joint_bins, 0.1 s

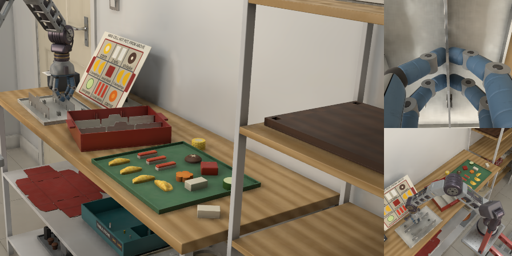R joints -36 38 96 0 46 39, 781 346 51, 0 0 -100, 100 -5 0, 0, tips 18 -6 145, 18 6 146, -18 6 146, -18 -6 146. Torso joints 345. Base. Camera -39 -1715 657, 55 78 -31, 82 -57 4

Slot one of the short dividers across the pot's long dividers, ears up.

128 127 128 128 129 128 0 128 128 128 128 128 128 128 128 128 128 128 128 128 128 128 128
